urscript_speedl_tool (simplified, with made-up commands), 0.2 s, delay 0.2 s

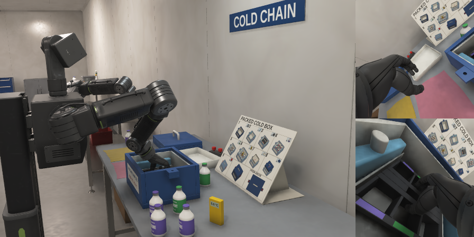R -93 507 1358, 0 100 -2, 94 1 33, 35, tips 13 14 104, 20 61 105, 5 61 105, -8 36 47, -18 35 43. L -170 305 1620, 0 100 0, -94 0 -34, 34, tips 12 -16 104, 20 -62 105, 5 -63 105, -8 -34 55, -18 -33 50. Base. Camera 563, -1 18 98, 100 4 0

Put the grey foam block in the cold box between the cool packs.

right: speedl(in_tool([0.000, 0.000, 0.000, 0.00, 0.00, 0.00]), a=5)
right: rq_move(127)
right: set_thumb([0.000, -0.036, 0.001])
right: set_index([0.001, 0.029, 0.001])
right: set_middle([0.000, 0.028, 0.002])
right: set_ring([0.000, 0.000, 0.000])
right: set_little([0.000, 0.000, 0.000])
left: speedl(in_tool([0.000, 0.000, 0.000, 0.00, 0.00, 0.00]), a=5)
left: rq_move(148)
left: set_thumb([0.000, 0.000, 0.000])
left: set_index([0.000, 0.000, 0.000])
left: set_middle([0.000, 0.000, 0.000])
left: set_ring([0.000, 0.000, 0.000])
left: set_little([0.000, 0.000, 0.000])
set_base([0.000, 0.000, 0.00])
